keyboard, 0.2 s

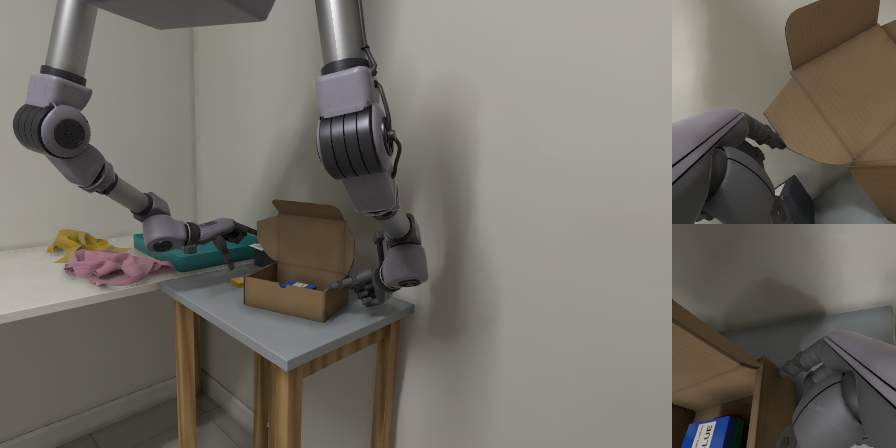R 37 332 919, -83 44 34, 50 33 80, 71, tips 16 -14 122, 25 100 126, 5 43 74, -11 40 66, -27 37 59. L -239 285 1072, 56 69 46, -53 72 -45, 72, tips 15 12 123, 26 -105 124, 5 -44 74, -11 -40 66, -27 -38 60. Base. Camera 391, 1 19 98, 100 -4 0

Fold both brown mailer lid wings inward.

R> x15 thumb -1 1 0 L> d1 f3 s22 x1
